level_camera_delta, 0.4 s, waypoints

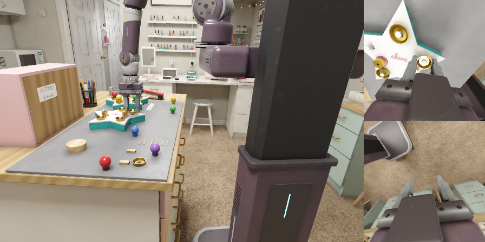R 511 170 1048, 0 100 0, 13 0 99, 63. L -213 282 897, 0 100 0, 100 0 -2, 38. Base. Camera 348, 1 35 94, 100 -2 0

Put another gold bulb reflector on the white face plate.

R500500500 L500509499500500500493
